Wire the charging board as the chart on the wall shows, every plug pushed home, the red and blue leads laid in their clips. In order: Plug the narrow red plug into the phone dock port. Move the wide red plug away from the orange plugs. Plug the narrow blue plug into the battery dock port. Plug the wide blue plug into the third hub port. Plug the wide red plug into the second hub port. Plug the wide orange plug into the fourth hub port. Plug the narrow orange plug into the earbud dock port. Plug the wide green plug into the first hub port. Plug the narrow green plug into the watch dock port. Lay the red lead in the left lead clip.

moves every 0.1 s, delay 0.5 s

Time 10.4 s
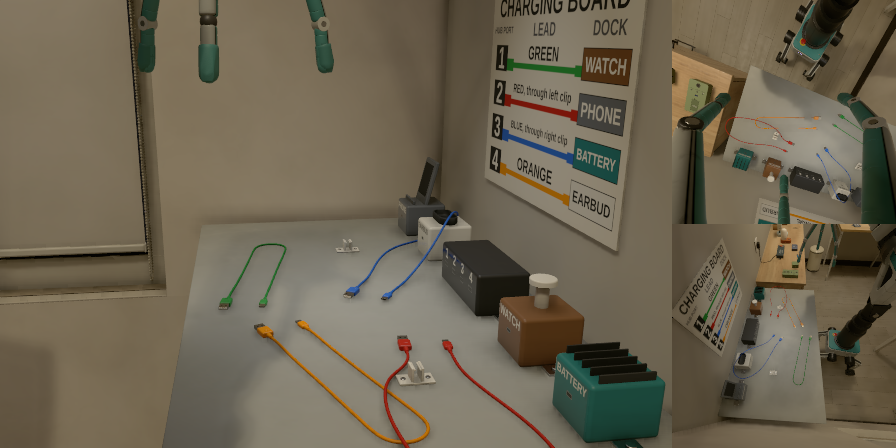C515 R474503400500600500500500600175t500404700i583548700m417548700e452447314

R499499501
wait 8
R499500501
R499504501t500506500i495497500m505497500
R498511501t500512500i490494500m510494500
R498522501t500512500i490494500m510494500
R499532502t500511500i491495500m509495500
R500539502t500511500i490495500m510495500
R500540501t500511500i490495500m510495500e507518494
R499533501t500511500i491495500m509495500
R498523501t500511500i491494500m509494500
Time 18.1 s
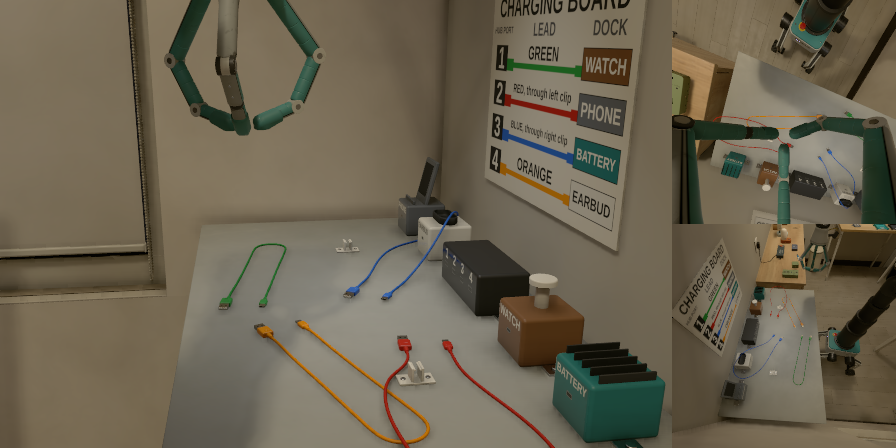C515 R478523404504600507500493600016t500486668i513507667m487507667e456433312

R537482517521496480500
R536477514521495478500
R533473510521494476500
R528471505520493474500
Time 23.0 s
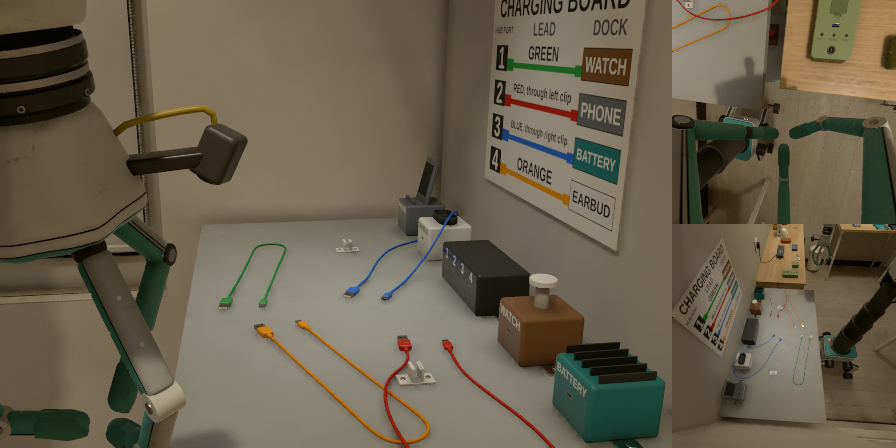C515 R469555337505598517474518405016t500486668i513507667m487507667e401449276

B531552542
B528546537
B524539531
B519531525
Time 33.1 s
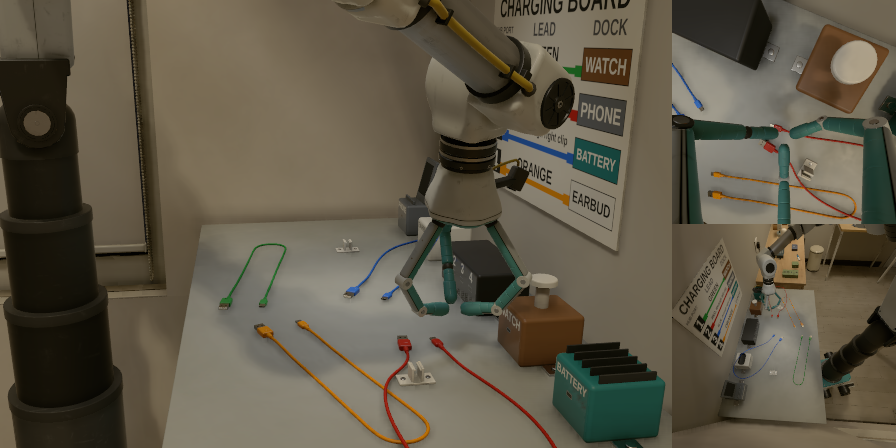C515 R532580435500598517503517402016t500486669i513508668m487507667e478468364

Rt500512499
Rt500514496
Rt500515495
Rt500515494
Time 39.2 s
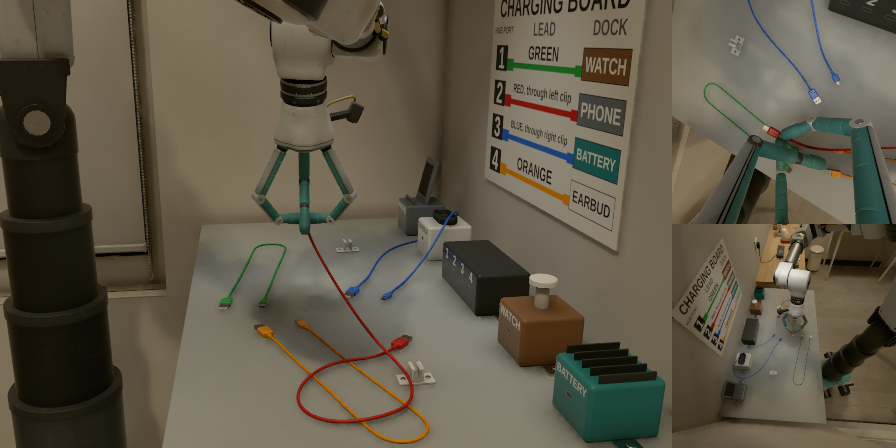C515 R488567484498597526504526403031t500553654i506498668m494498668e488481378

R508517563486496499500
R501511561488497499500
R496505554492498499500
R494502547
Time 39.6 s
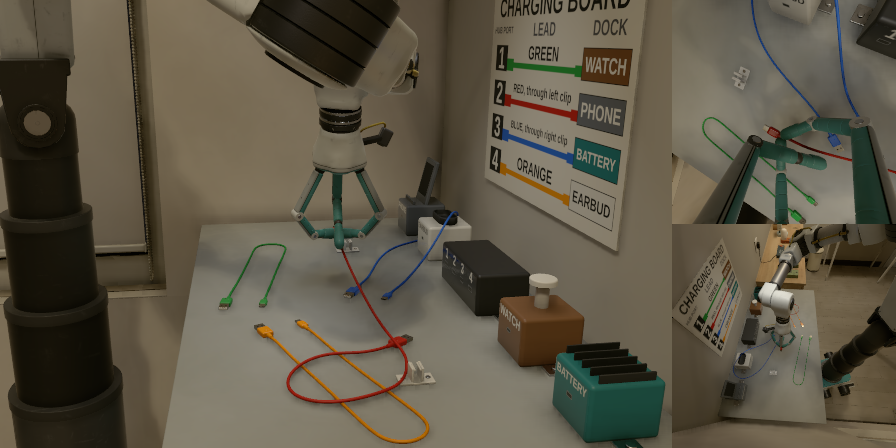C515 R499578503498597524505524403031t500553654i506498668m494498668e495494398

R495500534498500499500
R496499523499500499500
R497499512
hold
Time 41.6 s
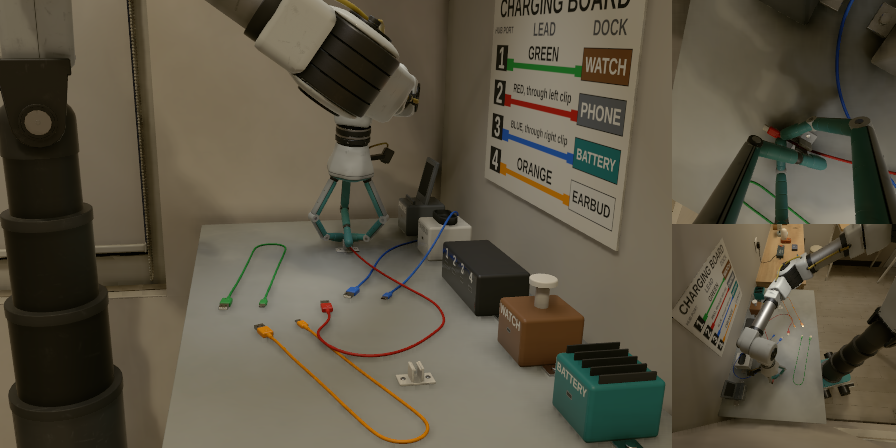C515 R501591540493599514510514402031t500553654i506498668m494499668e499504443

R501493535502528500500t500485521
R500492537500534500500t500485522
R498492540499538500500t500486522
R494491543498541500500
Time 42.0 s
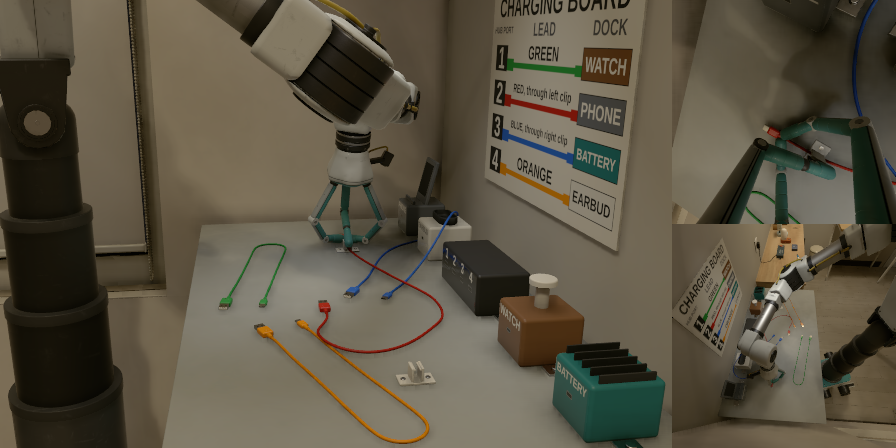C515 R501593545493598519508519402037t500563643i506498668m494499668e498506444

R491489545497544501500t500489512
R495499506499498499500t500488513 B500500500
hold
hold
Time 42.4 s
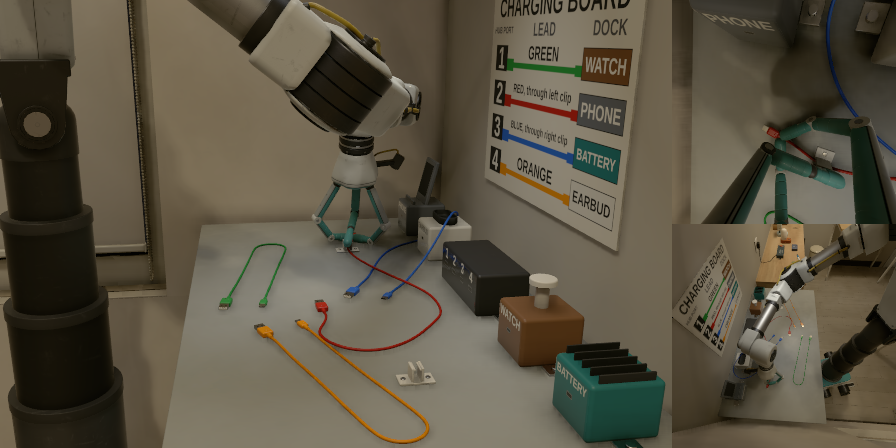C515 R506593547499597524479523405043t500571636i505498667m494498667e496508445

hold
hold
R498499508
R498499506
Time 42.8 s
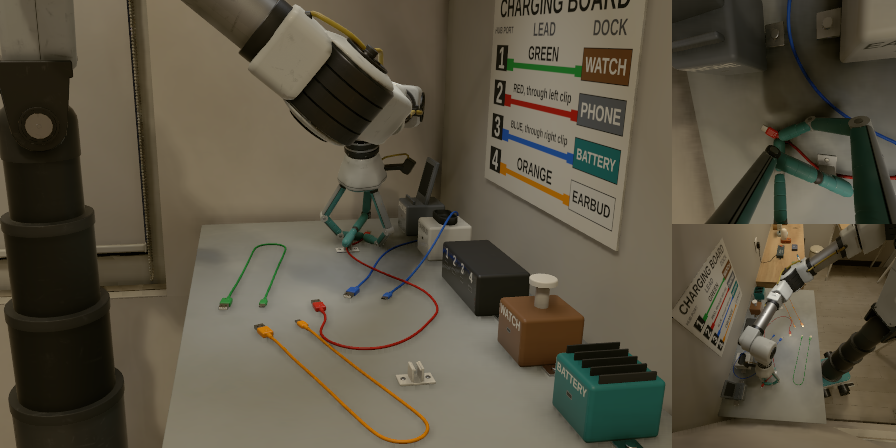C515 R509593548502595531464529411045t500573631i505497667m494497667e495509444

hold
R499499504
R499499504t500492512
R498498503t500493511
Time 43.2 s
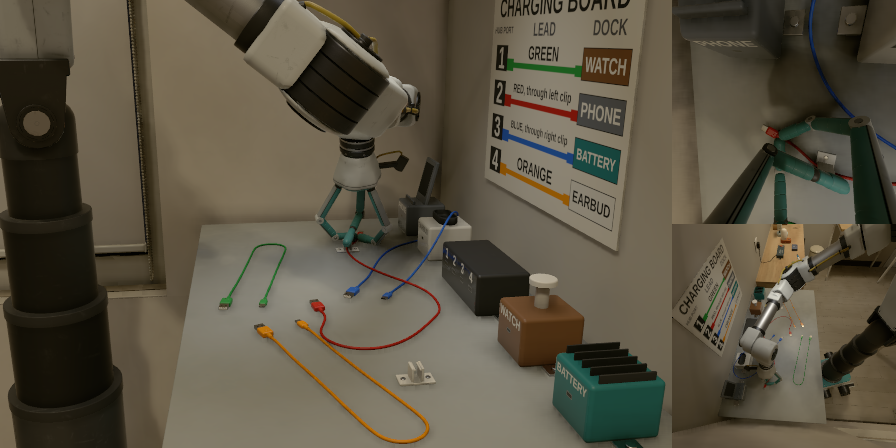C515 R508593548502596527471526408044t500572632i505496666m494497666e496508442

R498498503
R498498502t500494509
R498498502i485500493m515499493
R498498501t500495507
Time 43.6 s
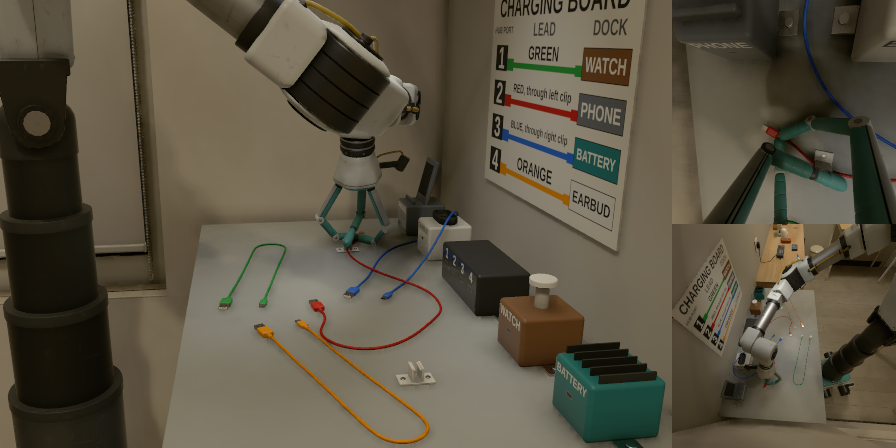C515 R508593547502597526469525408043t500570634i505497667m494497667e496508442

R498497502496501501500i485499493
R498497503492501503500t500496505
R498496506489502504500t499497504
R497494511489503504500t499498502m515498493
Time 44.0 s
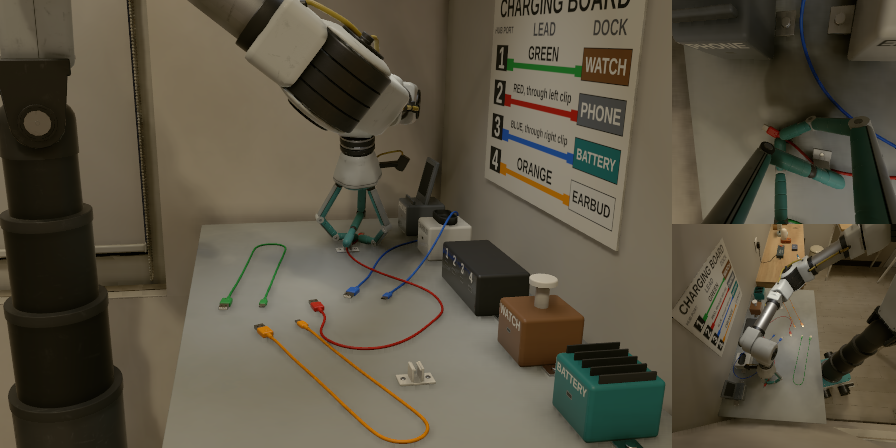C515 R508593546502597525469524408041t500569636i506497667m494498667e496508442

R496495514490506503500t500497506i486499493
R496497515494508501500
R497498517497510500500
R496499519500512499500
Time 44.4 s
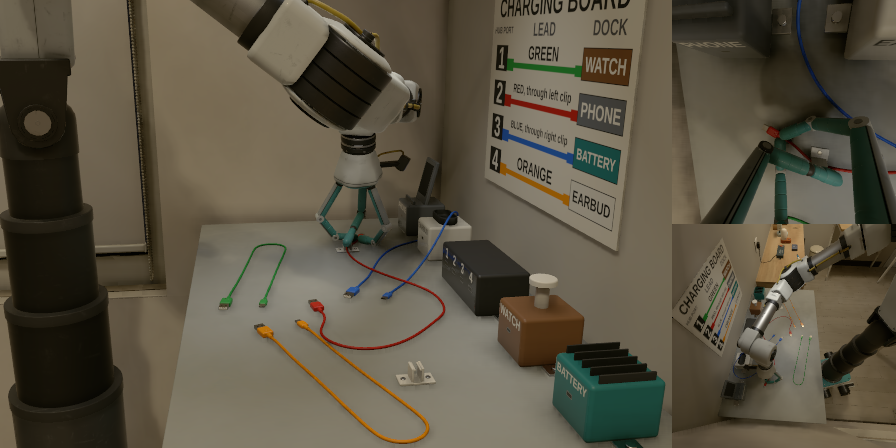C515 R508593546501598520468519407040t500566639i505497668m494498668e497507443

R497498520502518497500e492506512
R498498519505527493500
R499496517506534491500
R502495515506538490500
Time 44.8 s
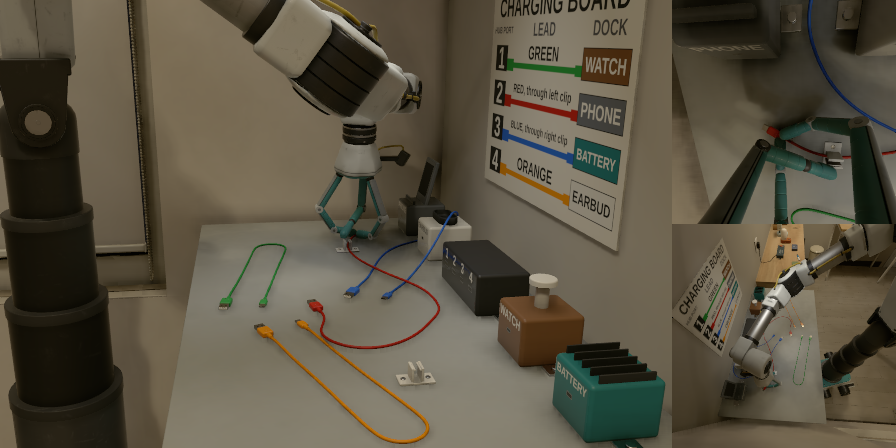C515 R507592550498599511461509408038t500563645i506497668m494498668e497505454

R506493511503539493500
R510493508500540497500
R514491506498541500500
R516491504498541502500
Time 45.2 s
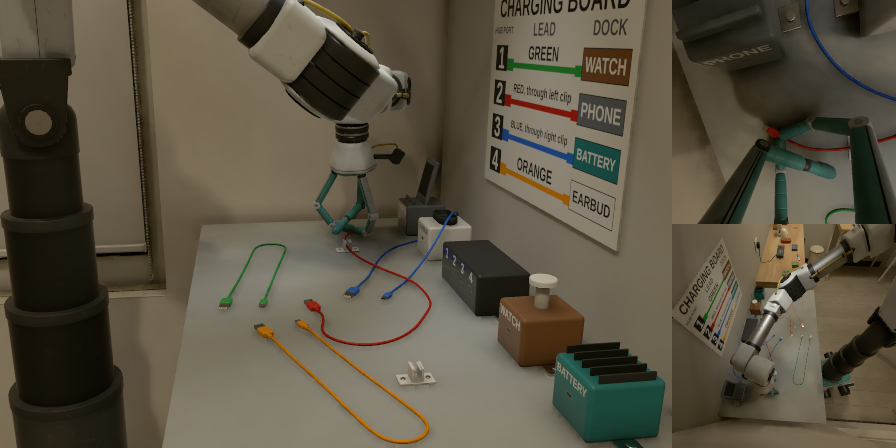C515 R507591556505599513441514420037t500563646i506497668m494498668e495506459

R517491504499533502500
R520492503499521501500
R519493503500510500500
R515495502
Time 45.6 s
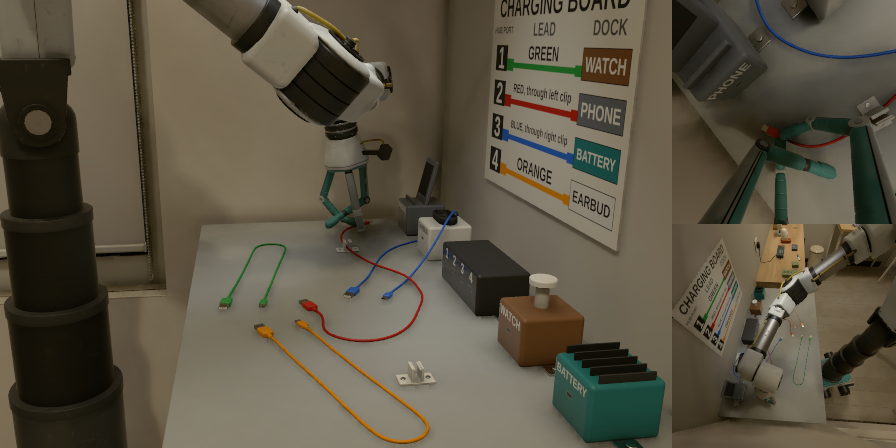C515 R510589560518598510413521456037t500563646i506497668m494498668e492508462

R508497501
hold
hold
hold
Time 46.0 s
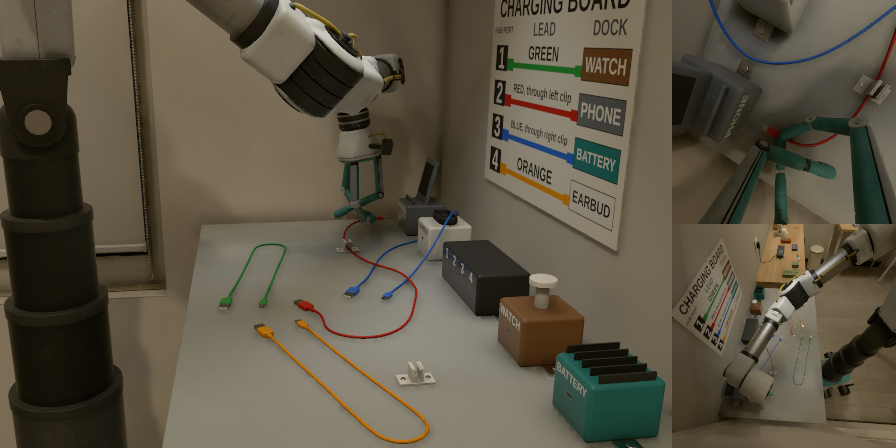C515 R517587561518598502402518489037t500563646i506497668m494498668e490507470

hold
hold
hold
hold
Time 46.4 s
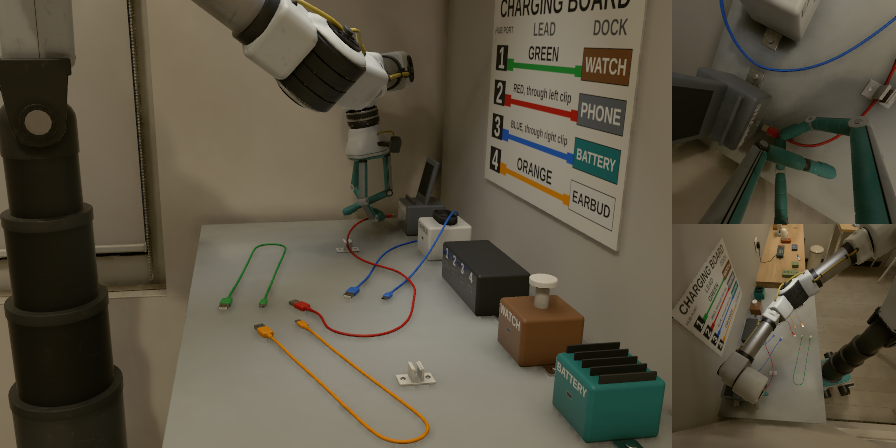C515 R520586561518598502402518491037t500563646i506497668m494498668e491505471

hold
R501498501498501501500
R504498502497501503500
R507498503496502504500
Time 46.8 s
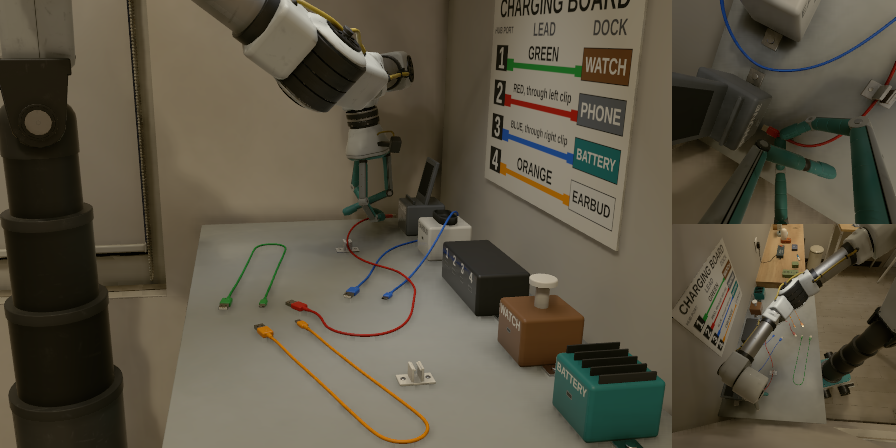C515 R520586561518598502402519490037t500563646i506497668m494498668e491505471

R509498503496502504500
R508498502497502503500
R505498502
hold
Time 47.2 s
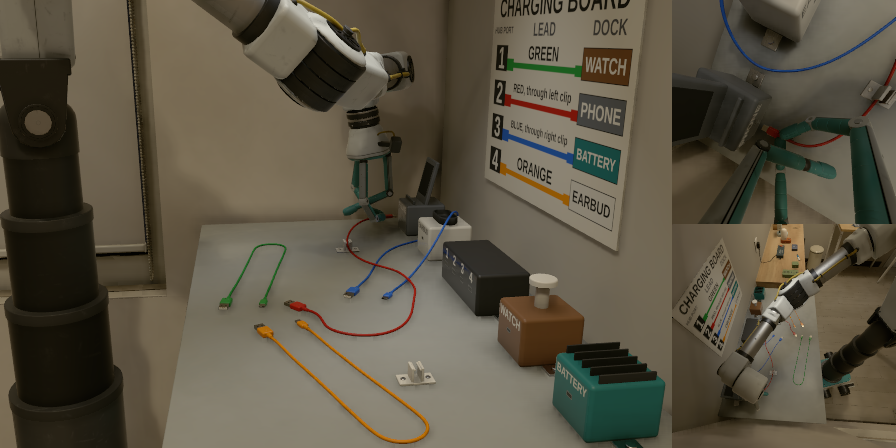C515 R520586561518598501402518491037t500563646i506497668m494498668e491505472

hold
hold
hold
R503499500499499500500
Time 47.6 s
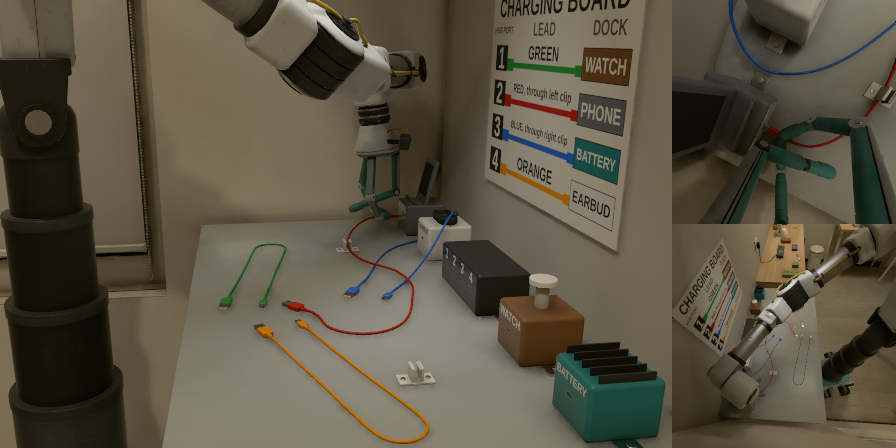C515 R523586561513599497401513492037t500563646i506498668m494498668e491502477

R505499499498499501500
R506498500498499501500
R507498500
R508498501
